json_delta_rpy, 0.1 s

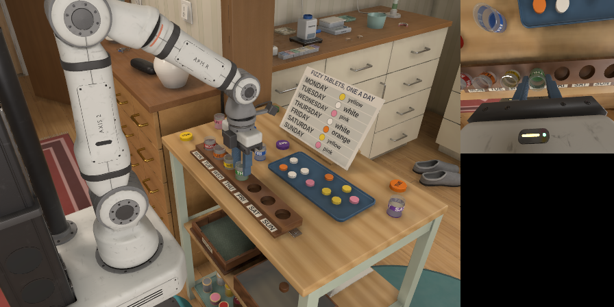R 375 -34 53, 0 0 -100, 0 -100 0, 34. Base. Camera -87 -713 627, 45 71 -54, 84 -54 -2

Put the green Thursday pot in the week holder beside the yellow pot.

{"arm": {"position": {"x": 0.0, "y": 0.0, "z": -3.3}, "grip": 0.26}}
